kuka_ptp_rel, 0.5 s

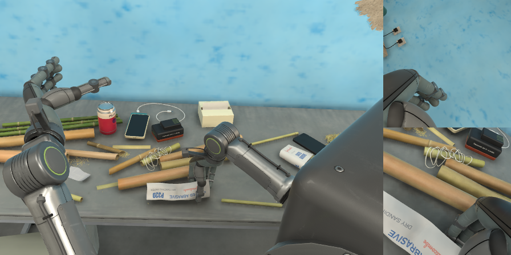R joints 15 9 90 3 -85 38, 606 -289 822, -19 26 -95, 82 -49 -30, 26, tips 18 32 148, 25 76 149, 5 76 148, -15 78 144, -33 82 130. L joints 26 -5 109 43 -46 63, 702 3 1292, 24 -96 15, -97 -24 0, 114, tips 18 13 147, 25 -124 148, 5 -124 149, -15 -125 145, -33 -123 122. Torso joints 893. Camera 75 338 1641, 55 -61 -57, -71 -70 5

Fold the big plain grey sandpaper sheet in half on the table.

R: PTP_REL {A1 -0.22, A2 -0.27, A3 0.32, A4 -0.56, A5 0.30, A6 0.04}
R: GRIP(40.6)
R: SET_thumb({thumb_x -0.1, thumb_y 0.1, thumb_z 0.0})
R: SET_index({index_x -0.1, index_y 5.0, index_z 0.2})
R: SET_middle({middle_x -0.3, middle_y 5.2, middle_z 1.2})
R: SET_ring({ring_x 0.1, ring_y 4.7, ring_z 0.5})
R: SET_little({little_x 0.0, little_y -0.1, little_z 0.0})
L: PTP_REL {A1 0.06, A2 0.02, A3 -0.17, A4 0.03, A5 0.07, A6 -0.04}
